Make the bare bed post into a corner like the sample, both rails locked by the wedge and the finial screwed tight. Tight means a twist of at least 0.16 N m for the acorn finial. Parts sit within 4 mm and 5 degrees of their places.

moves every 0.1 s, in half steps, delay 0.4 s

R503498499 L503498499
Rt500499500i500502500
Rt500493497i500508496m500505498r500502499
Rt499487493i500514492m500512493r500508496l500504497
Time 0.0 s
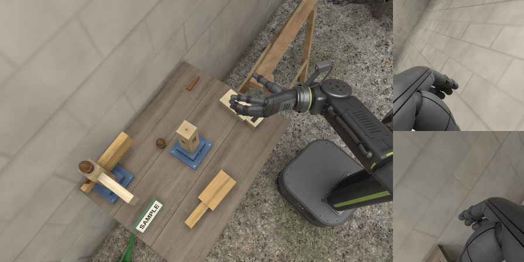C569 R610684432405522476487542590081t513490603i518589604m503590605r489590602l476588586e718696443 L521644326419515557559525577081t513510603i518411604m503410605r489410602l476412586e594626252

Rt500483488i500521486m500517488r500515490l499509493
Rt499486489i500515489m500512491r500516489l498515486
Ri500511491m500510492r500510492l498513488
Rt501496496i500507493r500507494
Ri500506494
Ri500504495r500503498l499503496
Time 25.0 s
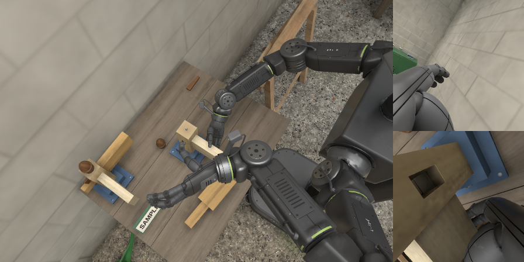C569 R495752322469500405493600502078t502491602i516583604m499582610r482580603l474596580e577710395 L473644278409515538540525588081t511531589i518390590m503389591r489389588l474395570e561625223

Rt501499499i500502500m500503499r499502500l500503497
Rt501499499i500503500m500504499r499503500
R508498512t504492496i500509497m501512494r501510498l501505494
R515498532t510488495i501515492m503513492r502513495l500508492
R522498558t509491497i501512494m503511493r503511495
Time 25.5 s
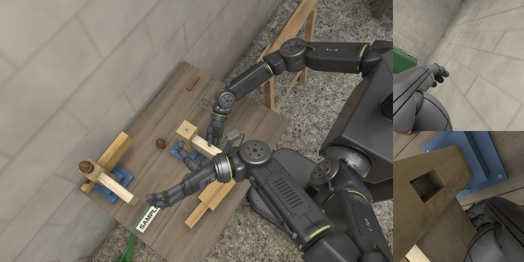C569 R495752323469500405492600502081t502488601i516586604m499584609r483582603l473597579e577710395 L473644278409515538541525588081t513531589i518390589m503389591r489389588l474395570e562626223

R530498583t508497499m503507495r502510495l501505494
R534502589502496507500t503500501r502506497l501501498
R533506580505488519500t500501500m501502498r503504497l502499501
R531510564512482530500t500500499l501498503
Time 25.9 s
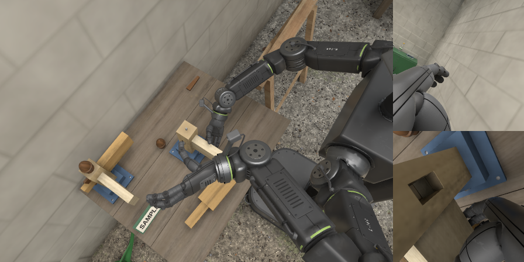C569 R496752326469500405492600502081t508479597i517597599m501595603r485593600l473601574e579710399 L473644278409515538541525588081t513531588i518390589m503389591r489389588l474395570e562626222

R530508550513478537500t499500499r502501499l501498502
R529502546514478540500t500500499l501497503e535508531
R530494544514478540500l501497503
R531486547516478541500
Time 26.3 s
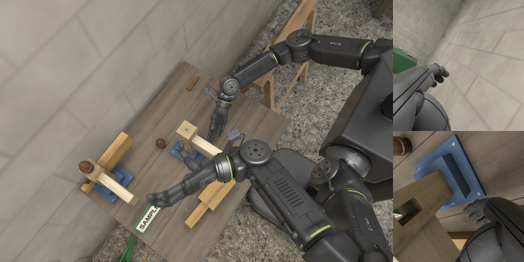C569 R501753340472500404486599504081t512478598i517601597m503600599r488600596l475602574e587712407 L473644278409515538541525588081t513531588i518390589m503389591r489389588l474395570e562626222

R533480547516478541500
R536476551516478541500
R538470551516478541500
R538468551519478540500
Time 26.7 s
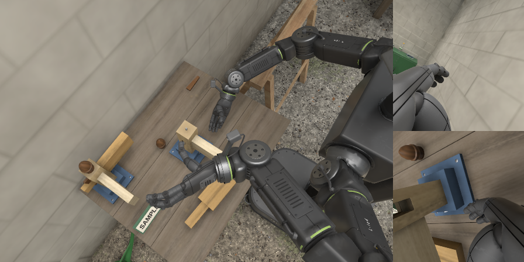C569 R506753347484503401464593509081t512478596i517601597m503600599r489601595l476599577e593713413 L473644278409515538541525588081t513531588i518390589m503389591r489389588l474395570e562626222

R540464552519478540500
R539462554519480540500
R541460555519480540500
R541456555520480538500
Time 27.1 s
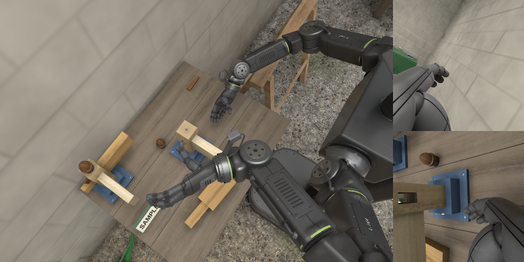C569 R512749356495511401441580512081t512478596i517601597m503600599r489601595l476598578e601713419 L473644278409515538541525588081t513531588i518390589m503389591r489389588l474395570e562626222

R541456555520478538500e548480532
R543454555520478538500
R543452555521478539500
R543450554521480539500
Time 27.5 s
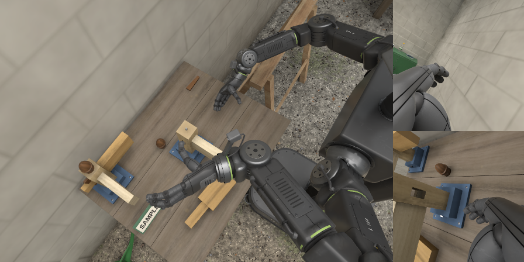C569 R518744365502523403423563513081t512478596i517601597m503600599r489601595l476598578e609711425 L473644278409515538541525588081t513531588i518390589m503389591r489389588l474395570e562626222

R543450554522480537500
R545450554522480537500
R545448554524480537500
R545448554524480537500
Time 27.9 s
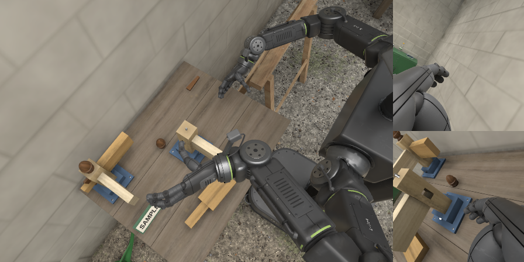C569 R526735376508538408409540509081t512478596i517601597m503600599r489601595l476598578e618707430 L473644278409515538541525588081t513531588i518390589m503389591r489389588l474395570e562626222

R545448554524480537500
R545448554524480537500
R546446553525480536500
R548446553525482536500
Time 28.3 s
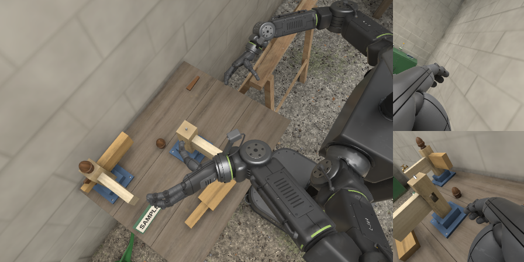C569 R533727385508552415402518502081t512478596i517601597m503600599r489601595l476598578e627704434 L473644278409515538541525588081t513531588i518390589m503389591r489389588l474395570e562626222

R549446551527482536500e550472509
R549448551527482536500
R547448551527480534500
R547450551527482534500
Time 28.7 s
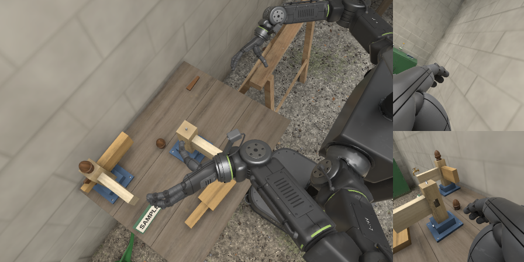C569 R541719395504565424400497492081t512478596i517601597m503600599r489601595l476598578e636701435 L473644278409515538541525588081t513531588i518390589m503389591r489389588l474395570e562626222

R547448549527482534500
R547448549527482534500
R548450547530482533500
R548452547530484533500
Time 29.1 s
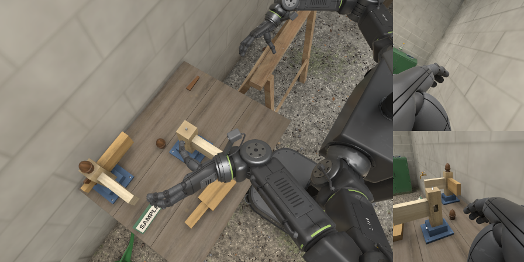C569 R547712403498575434404481482081t512478596i517601597m503600599r489601595l476598578e644697436 L473644278409515538540525588081t513531588i518390589m503389591r489389588l474395570e562625222

R549454545530484533500
R548454542530484533500
R548456541530484533500
R547458538531484531500
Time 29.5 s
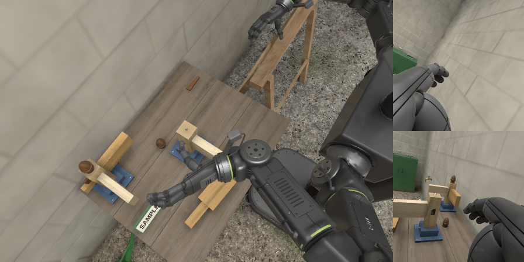C569 R556702413486585449413465466081t512478596i517601597m503600599r489601595l476598578e652693436 L473644278409515538540525588081t513531588i518390589m503389591r489389588l474395570e562625222

R547462538532484532500
R546464535532484532500
R547468534532484532500
R545472528533486530500
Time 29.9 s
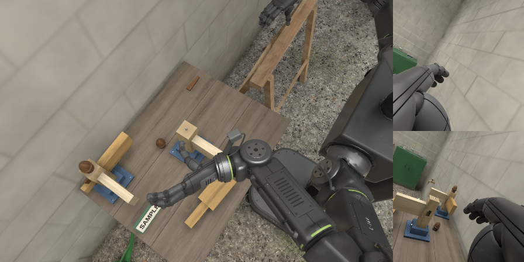C569 R562696420474588461423457453081t512478596i517601597m503600599r489601595l476598578e660689435 L473644278409515538540525588081t513531588i518390589m503389591r489389588l474395570e562625222

R542478523531486530500
R538484517528488526500
R533488513525490523500
R525492508519492516500
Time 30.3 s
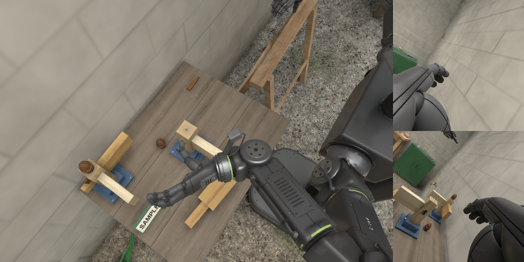C569 R570690427458588477438454437081t512478596i517601597m503600599r489601595l476598578e668685433 L473644278409515538540525588081t513531588i518390589m503389591r489389588l474395570e561625222

hold
R506498500
hold
hold
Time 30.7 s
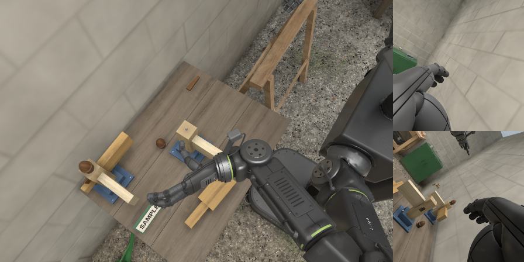C569 R576687430447584487449456426081t512478596i517601597m503600599r489601595l476598578e675679430 L473644278409515538540525588081t513531588i518390589m503389591r489389588l474395570e561625222

hold
hold
hold
hold
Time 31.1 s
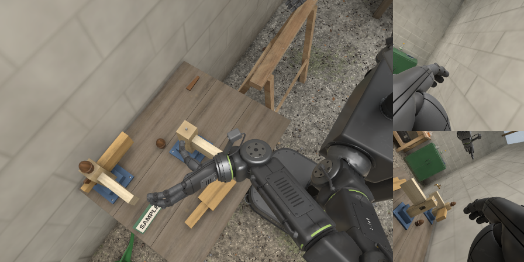C569 R576687431446583488450457425081t512478596i517601597m503600599r489601595l476598578e676678430 L473644278409515538540525588081t513531588i518390589m503389591r489389588l474395570e561625223

R501498496
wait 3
B499503498
B498510492
B495521484
B493532475
B491543468
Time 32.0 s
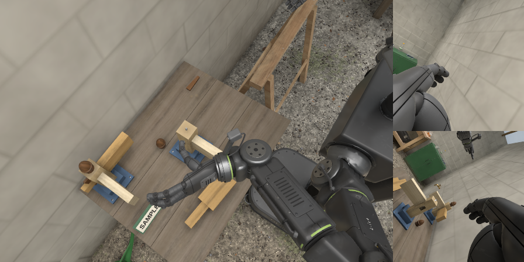C569 R576687430446583488450457425081t512478596i517601597m503600599r489601595l476598578e676678429 L473644278409515538541525588081t513531588i518390589m503389591r489389588l474395570e561625222

R498496488 B489552461
B488559455
B487564451
B487568449
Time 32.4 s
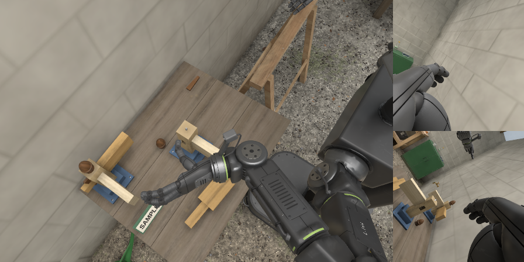C569 R579687424445583491446457428081t512478596i517601597m503600599r489601595l476598578e679678414 L468643278411515543545526586081t513531588i518390589m503389591r489389588l474395570e551626215

B487569448
B487567449
B487564451
B488559455
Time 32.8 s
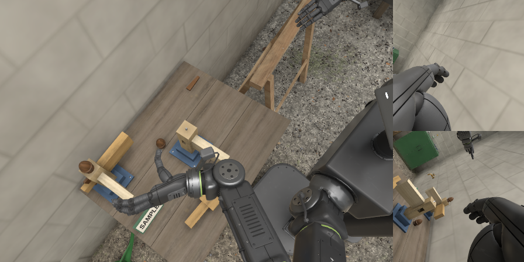C569 R584687405445583498437457435081t512478596i517601597m503600599r489601595l476598578e682678381 L455644274417515554556525579081t513531588i518390589m503389591r489389588l474395570e527625202

B490552460
B491543467
B493533475
B495522484
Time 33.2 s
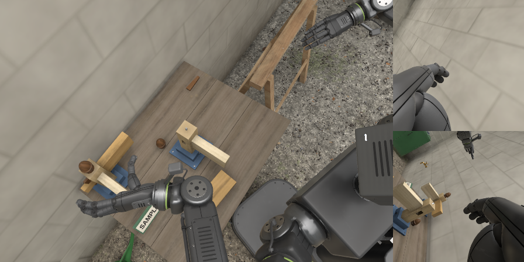C569 R586687384445583506428457445081t512478596i517601597m503600599r489601595l476598578e680678348 L439644273426515565567525570081t513531588i518390589m503389591r489389588l474395570e502625192

B497511492
hold
hold
hold
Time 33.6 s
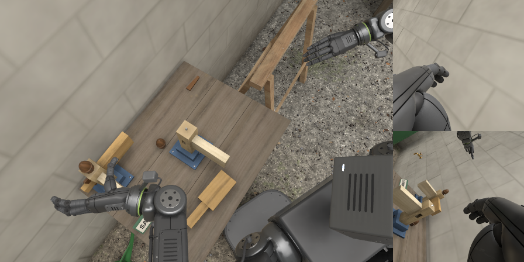C569 R585687371446583511424457451081t512478596i517601597m503600599r489601595l476598578e676678330 L429644274432515572573525564081t513531588i518390589m503389591r489389588l474395570e487625188

hold
hold
hold
hold
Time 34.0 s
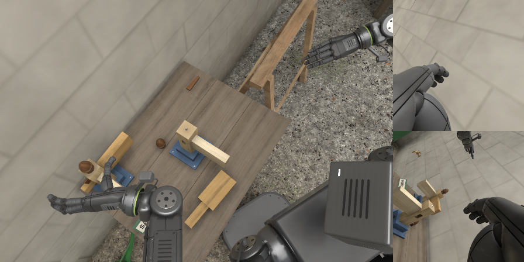C569 R586687371446583512423457452081t512478596i517601597m503600599r489601595l476598578e676678329 L429644275432515572573525563081t513531588i518390589m503389591r489389588l474395570e486625188

hold
hold
L497506492503498497500
L485526479510494485500
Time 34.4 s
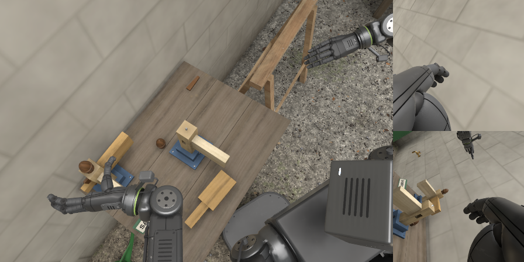C569 R586687371446583512423457452081t512478596i517601597m503600599r489601595l476598578e676678329 L429644275432515572573525563081t513531588i518390589m503389591r489389588l474395570e486625188

L467560459521488468500
L453604439535480445500
L449656428547472424500
L463708431556464402500e443600465
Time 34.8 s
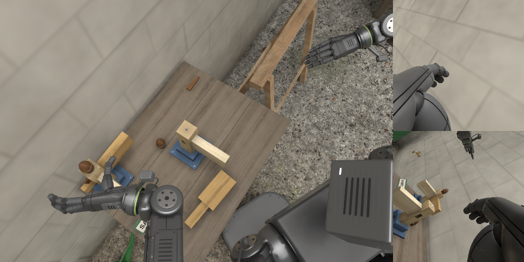C569 R586687371446583512424457452081t512478596i517601597m503600599r489601595l476598578e676678329 L429644275432515572573524564081t513531588i518390589m503389591r489389588l474395570e486626187

L495754448561458384500e432622471
L541784478560452369500e423638489
L596792512554450358500e418646513
L653778543539450352500e415650535
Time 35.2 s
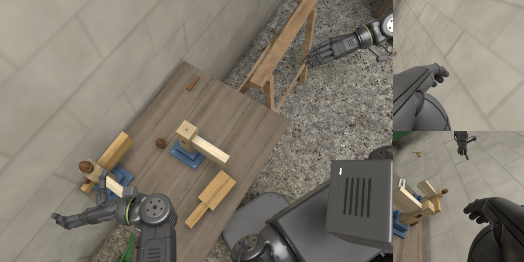C569 R586687371446583512424457452081t512478596i517601597m503600599r489601595l476598578e676678329 L421663265430523568567486573081t513531588i518390589m503389591r489389588l474395570e479638181

L701742562521454354500e417642564
L734696566499460362500e422626590
L743646555481468374500e430608606
L733600536466476390500e443590613
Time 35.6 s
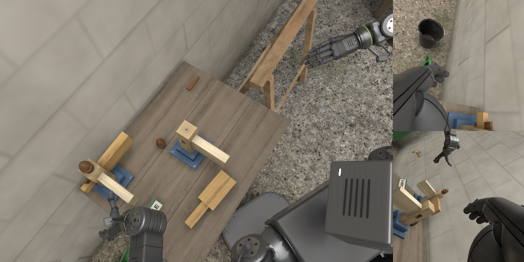C569 R586687371446583512424457452081t512478596i517601597m503600599r489601595l476598578e676678329 L432717263444554563502425566081t513531588i518390589m503389591r489389588l474395570e466661181

L710562514456482410500e454562611
L673534497451488429500e465540606
L633516486453494449500e474522593
L593506483460496465500e483514571
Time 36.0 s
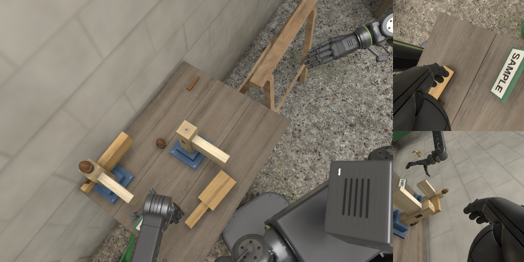C569 R586687371446583512423457452081t512478596i517601597m503600599r489601595l476598578e676678329 L467744272479582553444446562081t513531588i518390589m503389591r489389588l474395570e454681197

L558500484472498478500e490506548
L530498490
hold
hold
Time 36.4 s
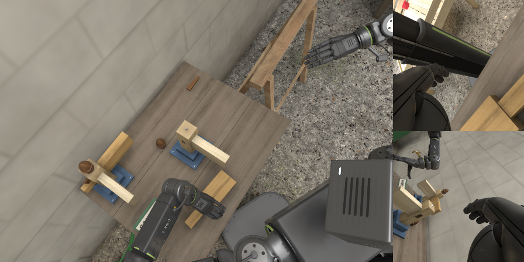C569 R586687371446583512423457452081t512478596i517601597m503600599r489601595l476598578e676678329 L499751271513596526425493566081t513531588i518390589m503389591r489389588l474395570e449686212

hold
hold
L501524513t500496505i500505504m500505504r500505504l502504505
L504548527t500490509i500511509m500511509r500511508l502509510
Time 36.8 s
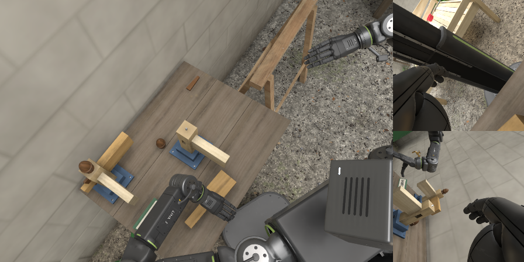C569 R586687371446583512423457452081t512478596i517601597m503600599r489601595l476598578e676678329 L502751270518596519425501566081t513531588i518390589m503389591r489389588l474395570e449686216

L505576543i500502502m500501500r500505504l501504505
L505588552t500489506i500505502m500503500r500504503l501503503
L508596555t500502498i500503502m500505503r500503502l501503502
L508598555t500503498m500504504r500504503
L507592548t500503498m500503503
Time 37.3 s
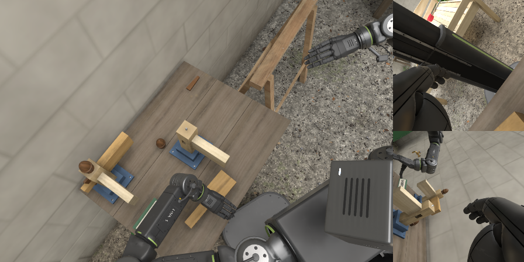C569 R586687371446583512423457452081t512478596i517601597m503600599r489601595l476598578e676678329 L503756272518596519425501566081t513525595i518397595m503396597r489396593l476400576e448690221

L507582537t500499501i500502502m500502502
L506568524t500497502
L505554510t500491505i500506503m500504502
L503534503t500478508i500513505m500508502
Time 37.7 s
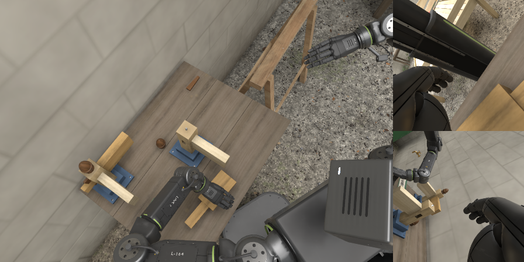C569 R586687371446583512423457452081t512478596i517601597m503600599r489601595l476598578e676678329 L504774283519596519425502566081t513523596i518400597m503399598r490400596l477404579e450698234

Lt500501500i500499500m500500499l500501501
L501504498t500507497i500495498m500497499
Lt500511495l500500501
Lt500505498
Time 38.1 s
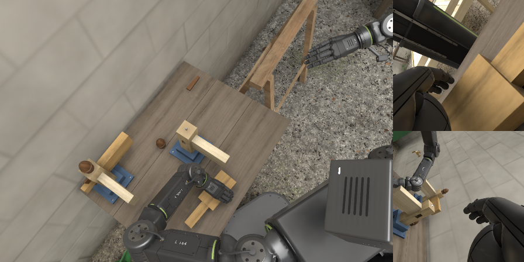C569 R586687371446583512423457452081t512478596i517601597m503600599r489601595l476598578e676678329 L505784286518596519425501566081t513517599i518404600m503402601r490401597l477404579e452704239

Lt500501500l500499500
hold
hold
hold
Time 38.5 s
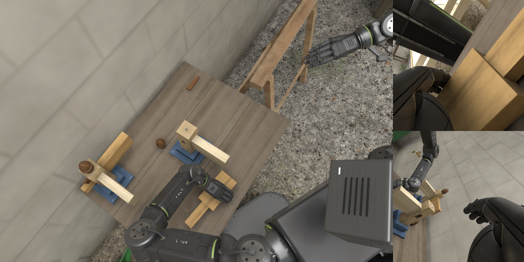C569 R586687371446583512424457452081t512478596i517601597m503600599r489601595l476598578e676678329 L505785286518596519425501566081t513520598i518402599m503401600r490401597l477404580e452704240

L499498497
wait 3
Lt492500500i500509505m500512505r500514505
Lt493492503i501516505m500516503r499517505
Lt496483505i501517505m499515503r498517504
Lt502477505i500502501m498510504r496515503
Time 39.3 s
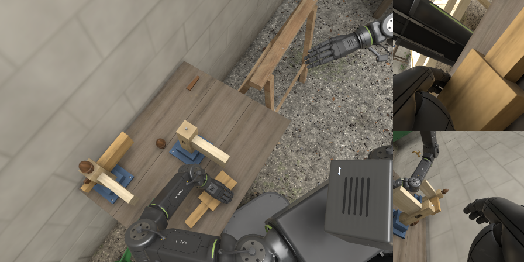C569 R586687371446583512424457452081t512478596i517601597m503600599r489601595l476598578e676678329 L505785286518596520425501566081t513520599i518402599m503401600r490401597l477405580e452704239

L501500498t504472505i499504502m498507504r496514502
Lt503468505i499513502m498507504r495516501
Li500518503m498508504r496518500
Li501515502m499509503r496518500
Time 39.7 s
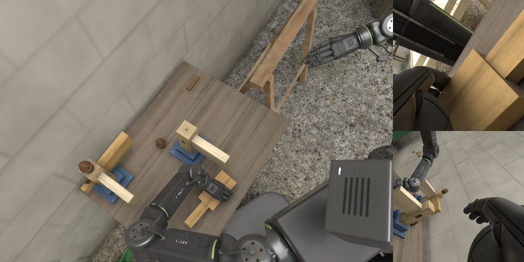C569 R586687371446583512424457452081t512478596i517601597m503600599r489601595l476598578e676678329 L505785286518596520425501566081t507509602i518414604m502416605r488417602l477405580e452704239

Lt502466504i502511502m500508502
Li501507502m501507501
hold
Lt501467504i501509502r499518500
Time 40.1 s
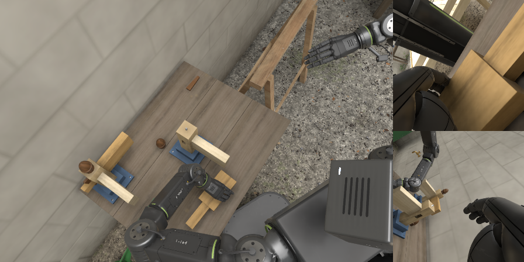C569 R586687371446583512424457452081t512478596i517601597m503600599r489601595l476598578e676678329 L505784286518596520425500566081t507512602i517415604m500417609r483418602l475405581e452704239

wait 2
L508484490
L519464484
L533438481
L546422482e488466491
L561408494
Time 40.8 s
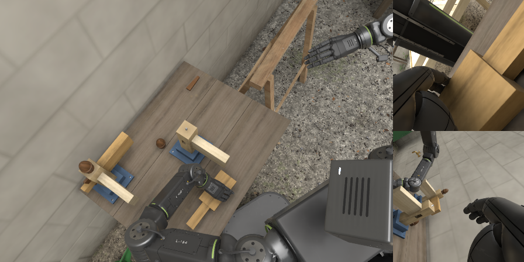C569 R586687371446583512424457452081t512478596i517601597m503600599r489601595l476598578e676678329 L505784286518596520425500567081t508510603i517414604m500416609r483418602l474405581e452704239

L574402508
L585408529502500501500
L591418547507500505500
L595432563514498514500
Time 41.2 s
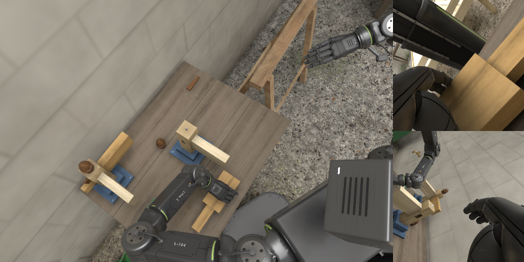C569 R586687371446583512424457452081t512478596i517601597m503600599r489601595l476598578e676678329 L511774284518596520425500566081t511508604i517413603m499416610r481418602l473405581e450699238

L594442573522498521500
L591452585528498528500
L584462591531498530500e565472635
L576472597532496532500e575466631
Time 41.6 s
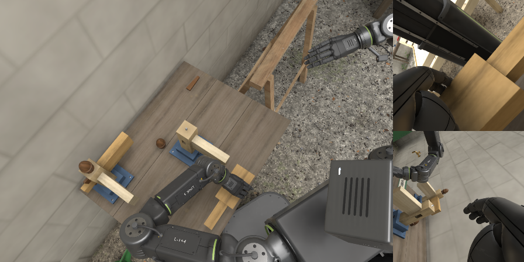C569 R586687371446583512423457452081t512478596i517601597m503600599r489601595l476598578e676678329 L524760289516596522425497566081t511508604i517413603m499416610r481418602l473405581e452696250

L569478598532496534500
L558484598532498534500
L552488598532498534500
L543492599534498535500
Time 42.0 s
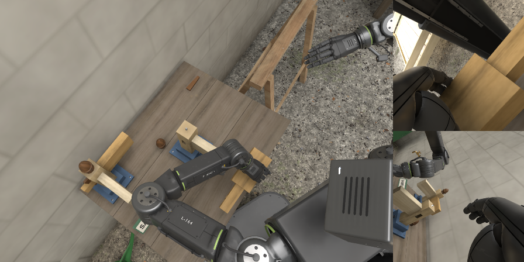C569 R586687371446583512423457452081t512478596i517601597m503600599r489601595l476598578e676678329 L539752304500593536426475563081t511508604i517413603m499416610r481418602l473405581e462692272

L535496598533498537500
L526498596530498538500
L518500595530498538500e592468556
Re499504504 L508502595530498538500e584486544
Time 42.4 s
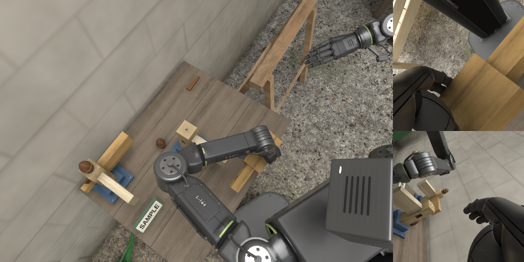C569 R586687371446583511423457452081t512478596i517601597m503600599r489601595l476598578e676677328 L548750322481584552433451555081t511508604i517413603m499416610r481418602l473405581e477687289

L499504596530498538500e574514531
L487506594530498538500e561542520
L475508591528498539500e553554512
L459510587528498539500e546544509
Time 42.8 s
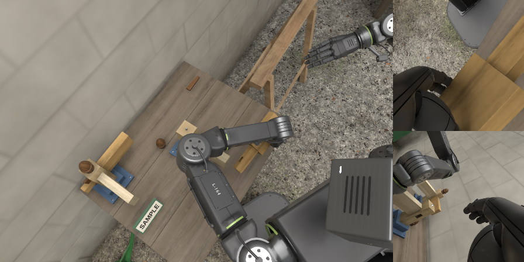C569 R586687371446583512423457452081t512478596i517601597m503600599r489601595l476598578e676679329 L553750339464568564445429544081t511508604i517413603m499416610r481418602l473405581e492683299

L445508586527498541500e538532506
L427510583527498541500e523530501
L410508576525498540500e509536495
L392508567524496537500e490542487
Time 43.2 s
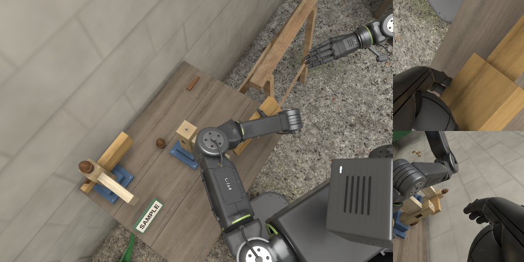C569 R586687371446583512423457452081t512478596i517601597m503600599r489601595l476598578e676678329 L550750355450547573462413530081t511508604i517413603m499416610r481418602l473405581e502690302

L380506554521496534500e472550478
L377506540517498528500e461552474
L384504527512498524500e457540472
L398502518510498519500e461520478
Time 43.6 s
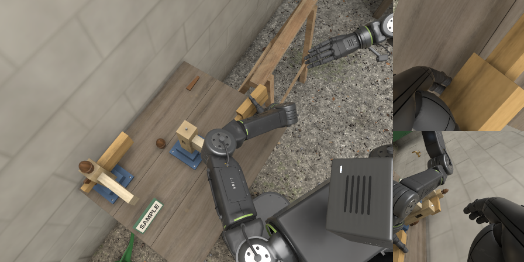C569 R586687371446583512424457452081t512478596i517601597m503600599r489601595l476598578e676677329 L539751370441524577482403516081t511508604i517412603m499416610r481418602l473405581e504695301

L416500510507498514500e470500488
L447500505e481492495
L470498499502500505500
L490498498
